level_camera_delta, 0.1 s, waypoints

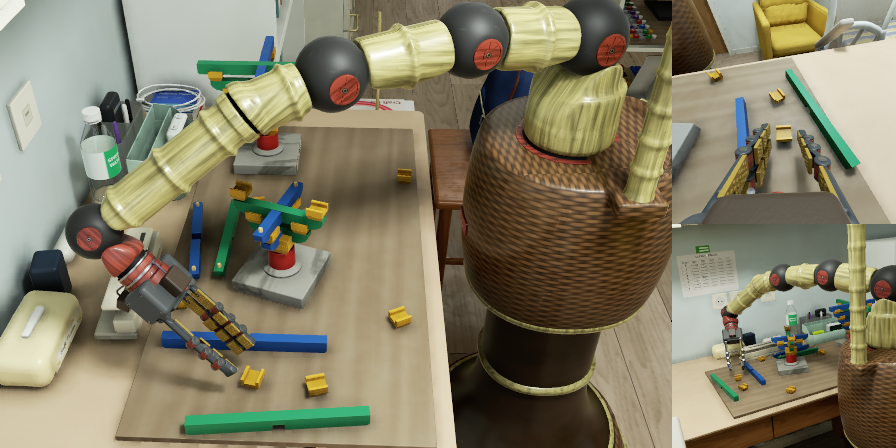R -164 881 815, 68 70 -21, -28 -1 -96, 42. Camera 955, 0 61 79, 100 0 0

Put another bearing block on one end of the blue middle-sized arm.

R503494499503515508500
